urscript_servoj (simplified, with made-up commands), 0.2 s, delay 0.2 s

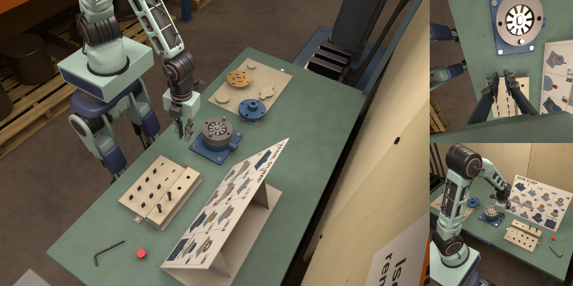R joints 21 21 11 125 -6 34 -104, 406 -75 123, 0 1 -100, 99 13 0, 16. Torso joints 440. Base. Camera 809 -616 924, -29 55 -78, 86 51 4
servoj([0.3699, 0.3646, 0.1878, 2.1864, -0.1013, 0.5981, -1.8066])
rq_move(225)
set_torso([0.440])
set_base([0.000, 0.000, 0.0000])

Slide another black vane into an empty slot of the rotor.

servoj([0.5594, 0.4125, 0.1315, 2.2016, -0.0947, 0.5339, -1.9476])
set_base([0.000, 0.000, -0.0001])
